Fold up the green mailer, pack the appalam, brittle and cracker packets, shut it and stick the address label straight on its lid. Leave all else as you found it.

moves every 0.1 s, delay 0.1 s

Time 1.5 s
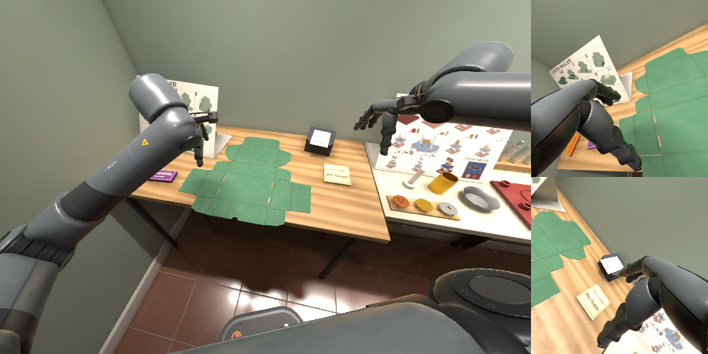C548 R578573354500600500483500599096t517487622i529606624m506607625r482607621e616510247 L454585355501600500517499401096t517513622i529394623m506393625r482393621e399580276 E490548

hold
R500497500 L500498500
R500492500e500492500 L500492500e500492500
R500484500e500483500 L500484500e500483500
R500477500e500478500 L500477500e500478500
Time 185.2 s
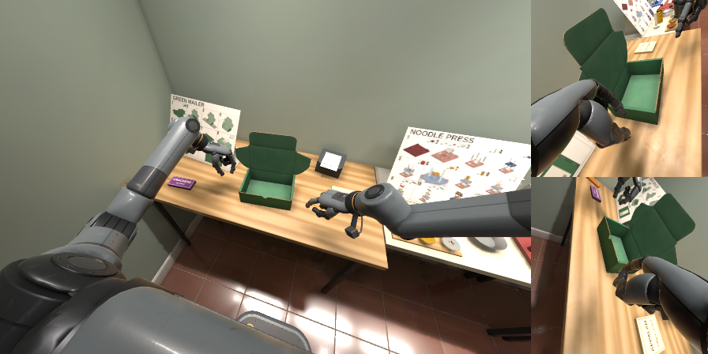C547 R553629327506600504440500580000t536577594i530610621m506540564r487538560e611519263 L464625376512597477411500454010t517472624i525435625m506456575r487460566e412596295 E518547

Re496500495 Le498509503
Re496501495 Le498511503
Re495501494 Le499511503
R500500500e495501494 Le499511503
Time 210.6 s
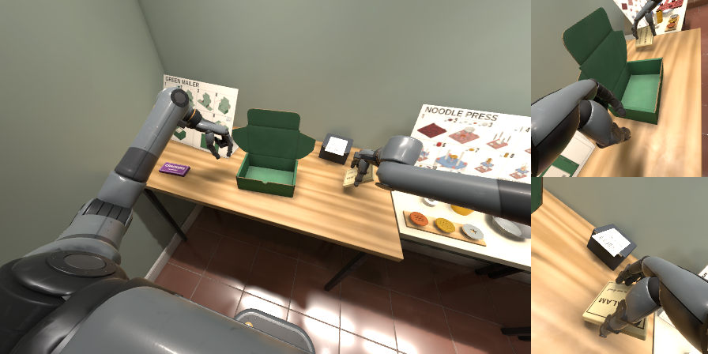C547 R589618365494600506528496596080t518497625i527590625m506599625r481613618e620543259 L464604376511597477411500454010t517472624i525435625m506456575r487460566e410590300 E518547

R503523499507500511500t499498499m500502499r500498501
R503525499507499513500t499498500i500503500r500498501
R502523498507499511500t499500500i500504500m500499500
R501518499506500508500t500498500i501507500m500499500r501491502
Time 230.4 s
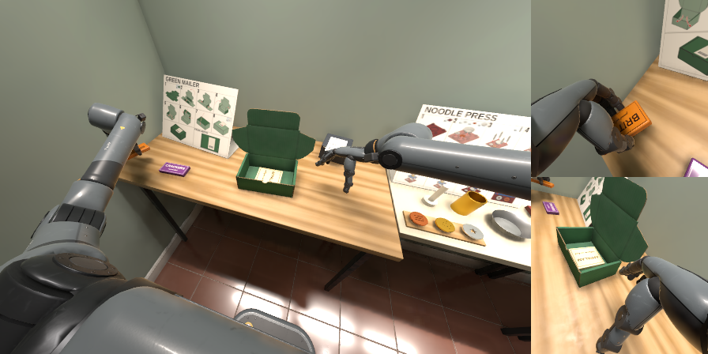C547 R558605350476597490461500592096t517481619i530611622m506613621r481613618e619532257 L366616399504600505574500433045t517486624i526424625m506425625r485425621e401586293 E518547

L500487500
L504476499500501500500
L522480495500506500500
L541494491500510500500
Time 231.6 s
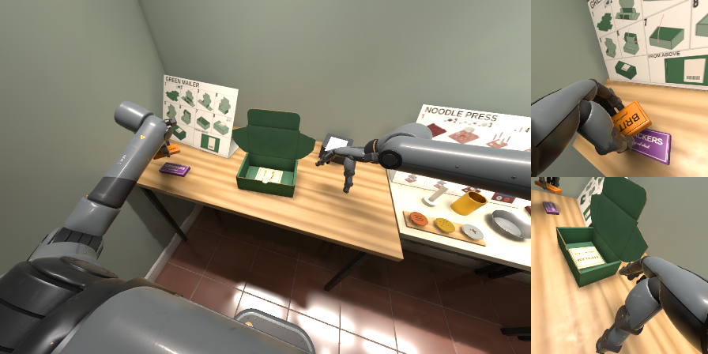C547 R558605350476597490461500592096t517481619i530611622m506613621r481613618e619532257 L407610390503600503545501411045t517486624i526424625m506425625r485425621e400594283 E518547

L550500489499513500500
L550500489499513500500
L550500489499513500500
L549500489499513500500
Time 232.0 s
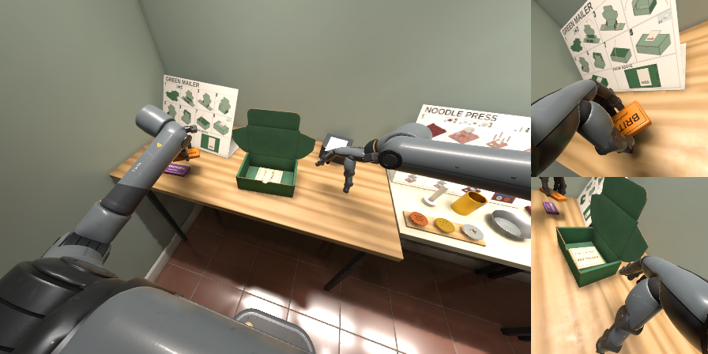C547 R558605350476597490461500592096t517481619i530611622m506613621r481613618e619532257 L428610385502600502527501404045t517486624i526424625m506425625r485425621e403597283 E518547

L549500489500513500500e505501506
L549500489500513500500
L549499489500513500500
L550499489499513500500
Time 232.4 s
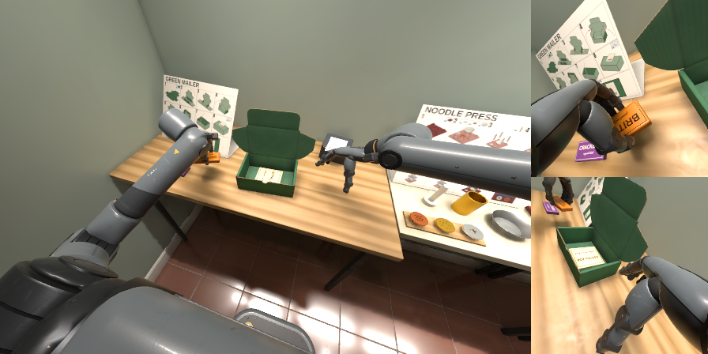C547 R558605350476597490461500592096t517481619i530611622m506613621r481613618e619532257 L450610380502600501507501400045t517486624i526424625m506425625r485425621e405598285 E518547

L549500489499513500500
L549500489500513500500
L549500489500513500500
L549500489500513500500
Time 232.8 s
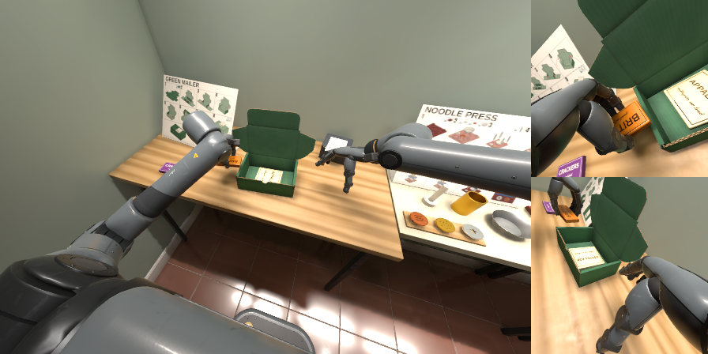C547 R558605350476597490461500592096t517481619i530611622m506613621r481613618e619532257 L471610376501600501488501401045t517486624i526424625m506425625r485425621e411600291 E518547

L549500489500513500500
L549500490500513500500
L549501492499513500500
L546505495499512500500
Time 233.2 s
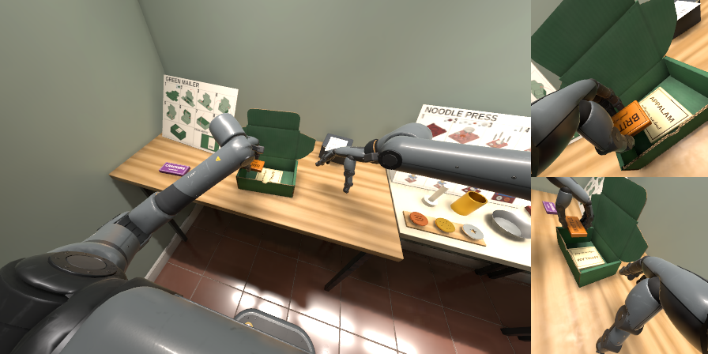C547 R558605350476597490461500592096t517481619i530611622m506613621r481613618e619532257 L493610371500600501468501405045t517486624i526424625m506425625r485425621e419601297 E518547

L531518503500508500500
L514531510
L503535509500501500500
L499533504
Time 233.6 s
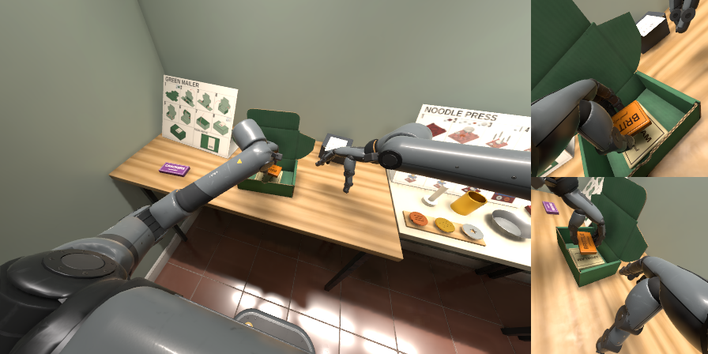C547 R558605350476597490461500592096t517481619i530611622m506613621r481613618e619532257 L507617372500600500457500410045t517486624i526424625m506425625r485425621e427601301 E518547

L499525501
L499517499t500486498i500508499m500505499
L500508499t500495500i500503500m500502500r500501500
L499503500t500501500i500499500m500499500r500499500
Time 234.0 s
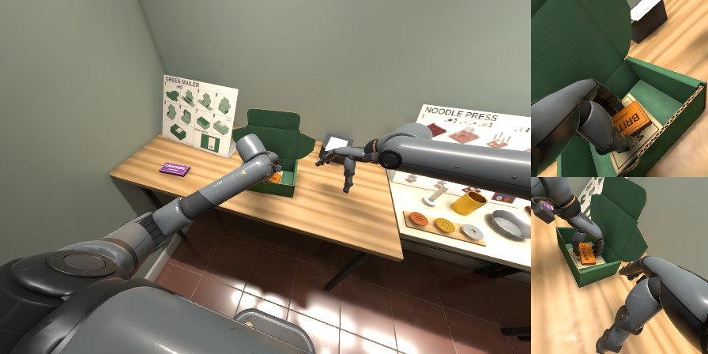C547 R558605350476597490461500592096t517481619i530611622m506613621r481613618e619532257 L507629373500600500457500410045t517486624i526424625m506425625r485425621e427604298 E518547

Lt500501500i500499500m500499500r500498500
Lt500501500i500498500m500498500r500498500
L500501500t500502500i500498500m500497500r500497500
Lt500505500i501493500m500493500r499493500
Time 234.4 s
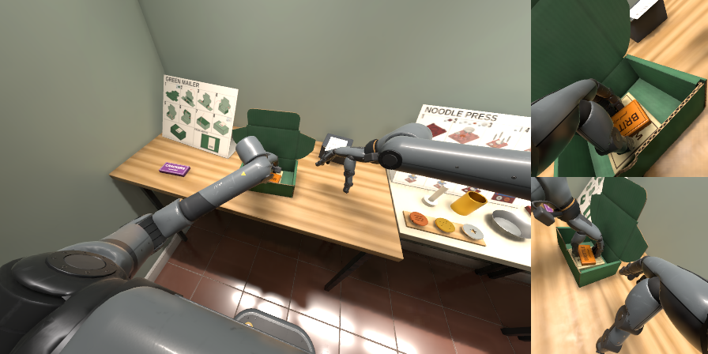C547 R558605350476597490461500592096t517481619i530611622m506613621r481613618e619532257 L507629373500600500457500410050t517489624i526422625m506423625r485423621e427604298 E518547

Lt500506500i501492500m500491500r499491500
Lt500502500m500492500
Lm500494499r500497500
hold
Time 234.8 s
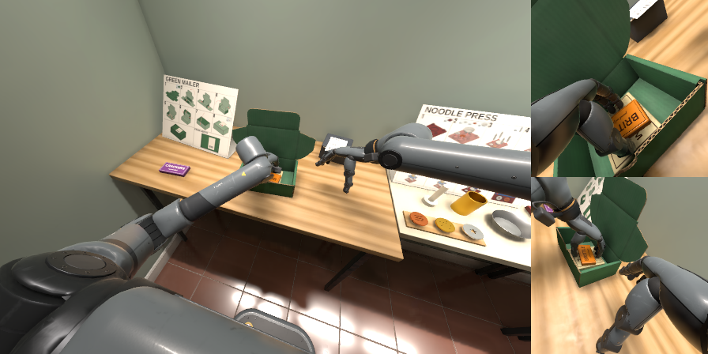C547 R558605350476597490461500592096t517481619i530611622m506613621r481613618e619532257 L507629373500600500457500410062t517493624i527414625m506414625r484414621e427604298 E518547

Lm500500499
Lm500502500
hold
Lm500502501
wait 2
L500487500e498495505
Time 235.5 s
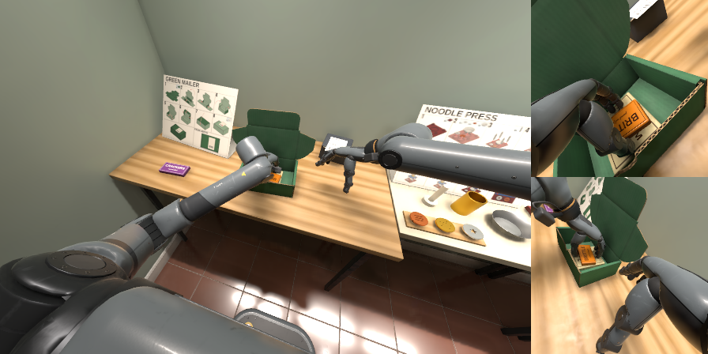C547 R558605350476597490461500592096t517481619i530611622m506613621r481613618e619532257 L507629373500600500457500410062t517492624i527414625m506414625r484414621e427604297 E518547

L500474500e498491509
L500468499
L499470497
L498471492500500500500
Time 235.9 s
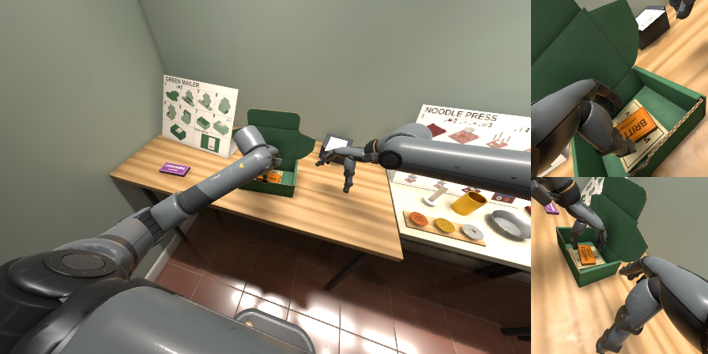C547 R558605350476597490461500592096t517481619i530611622m506613621r481613618e619532257 L507619372500600500457500410061t517492624i527414625m506415625r484414621e426602300 E518547

L494475490t500503500i500497500m500497500r500497500
L479486495500499500500t500509500i501492500m500491500r499491500
L462497503499498499500t500512500i501488500m500487500r499488500
L453502508499498499500
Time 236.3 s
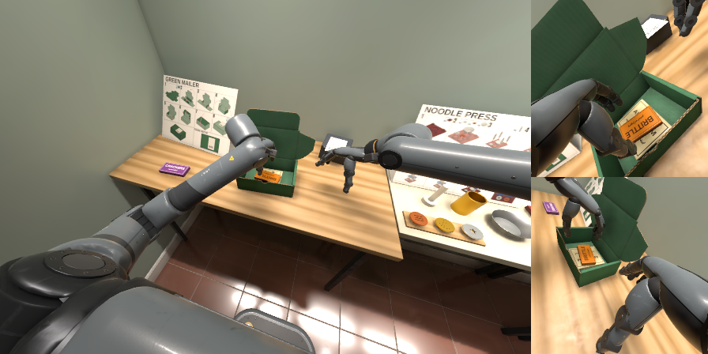C547 R558605350476597490461500592096t517481619i530611622m506613621r481613618e619532257 L500611370500600500458500409073t517498624i528408625m506408625r483408621e423600301 E518547

L452503509500498500500
L453503509500498500500
L453503508499498499500
L453503508499497499500
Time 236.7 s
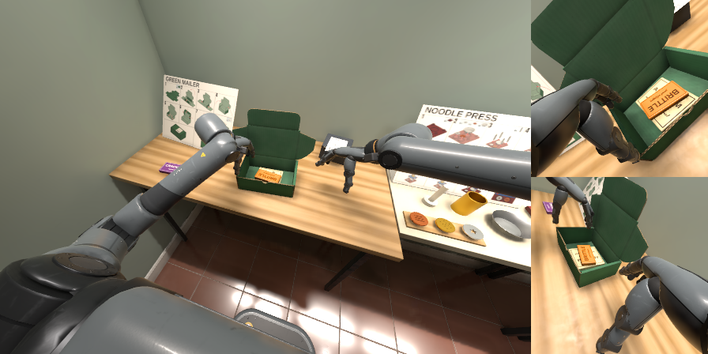C547 R558605350476597490461500592096t517481619i530611622m506613621r481613618e619532257 L477612374502600499461500408087t517505624i528401625m506401625r483402621e410599291 E518547

L453502509
L453502509500498500500
L453503508500497500500
L453503508
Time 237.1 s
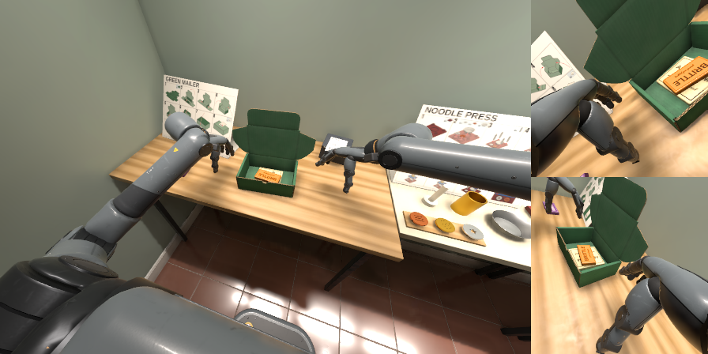C547 R558605350476597490461500592096t517481619i530611622m506613621r481613618e619532257 L459613378503600499464500407087t517505624i528401625m506401625r483402621e404597285 E518547

L453502509500498499500
L453502509500497499500
L453503508499497500500
L453503508499498500500
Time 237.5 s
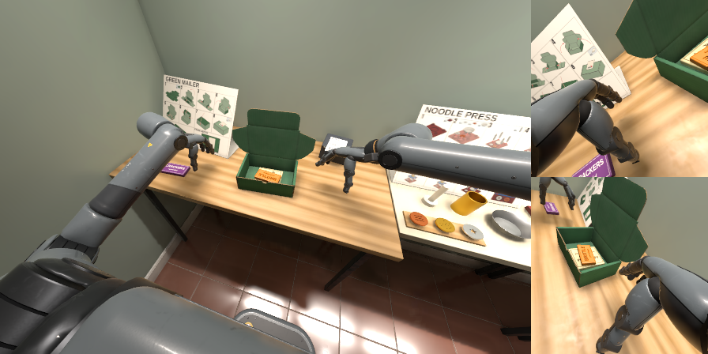C547 R558605350476597490461500592096t517481619i530611622m506613621r481613618e619532257 L436615382504600499468500405087t517505624i528401625m506401625r483402621e398594279 E518547

L453503509500498500500
L453502509500498500500
L453502508500497499500
L456502507
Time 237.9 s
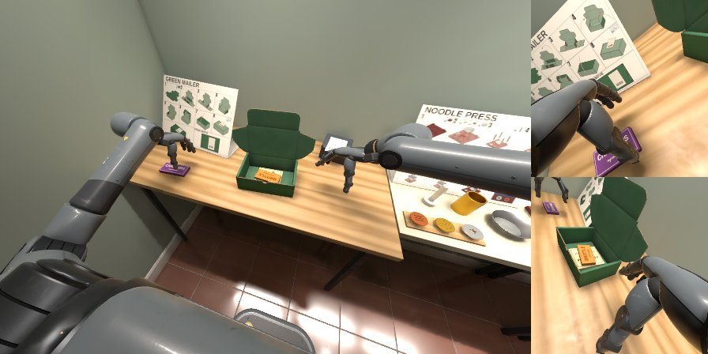C547 R558605350476597490461500592096t517481619i530611622m506613621r481613618e619532257 L418616385505600498470500405087t517505624i528401625m506401625r483402621e396592278 E518547

L462502506500498500500
L478501504
L493500502
hold
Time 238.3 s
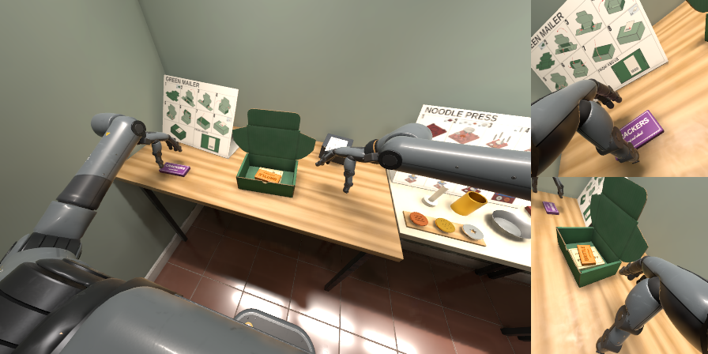C547 R558605350476597490461500592096t517481619i530611622m506613621r481613618e620532257 L405617387506600498472500404087t517505624i528401625m506401625r483402621e394589279 E518547

hold
hold
L500500499
L499509499t500501500r500499500
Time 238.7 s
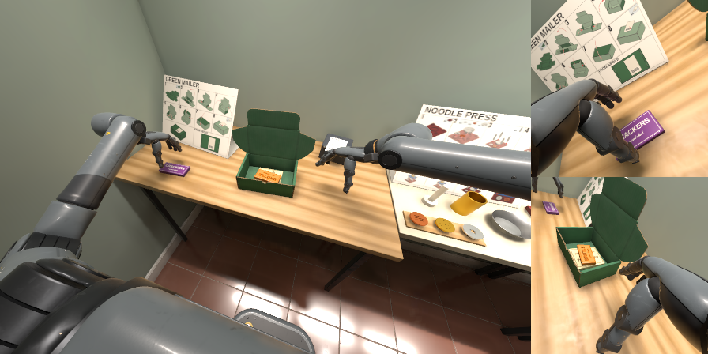C547 R558605350476597490461500592096t517481619i530611622m506613621r481613618e619532257 L405617388506600499472500404087t517505624i528401625m506401625r483402621e394589279 E518547

L499525499
L499533499
L498528499
L499522499
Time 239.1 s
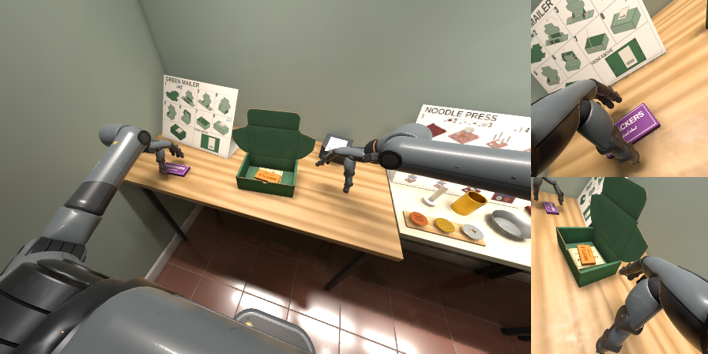C547 R558605350476597490461500592096t517481619i530611622m506613621r481613618e619532257 L405628387506600498472500404088t517506624i528401625m506401625r483401621e396593277 E518547

L500519500
L500515500t500494500i500505500m500505500r500505500
L500507500t500489500i499510500m500510500r501510500
L500503500t500489500i499511500m500511500r501511500
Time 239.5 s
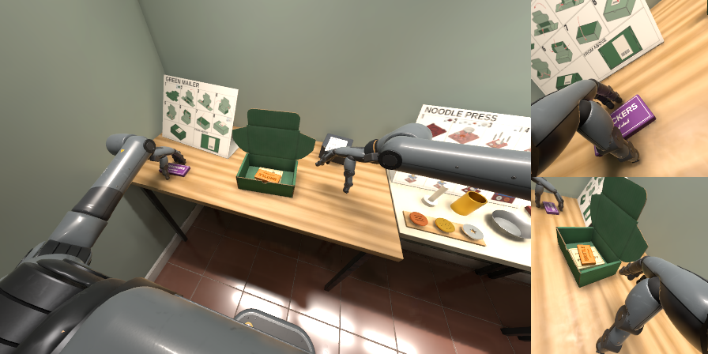C547 R558605350476597490461500592096t517481619i530611622m506613621r481613618e619532257 L405634387506600499472500404077t517500624i528407625m506406625r483406621e397595277 E518547

Lt500490500i499510500m500512500r501511500
L500501499t500489500i499511500m500512500r501511500
Lt500490500i499511500m500512500r501511500
Lt500501500i500500499m500501500r500505500
